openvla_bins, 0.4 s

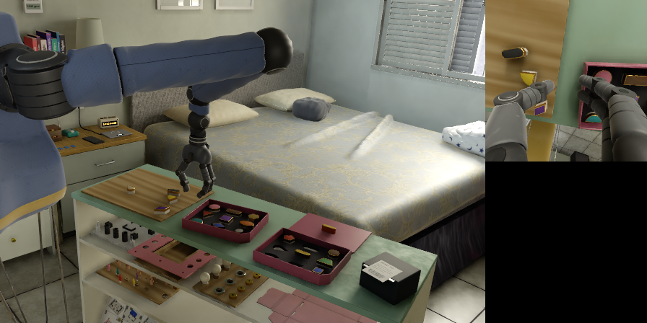R -176 100 1769, -10 93 36, 89 24 -38, 43, tips 0 -34 177, 15 32 178, -15 32 178. Base. Camera 798, 5 -94 -35

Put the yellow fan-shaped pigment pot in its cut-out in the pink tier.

78 125 148 131 49 91 73 128 128 128 128 128 128 128 128 128 128 128 128
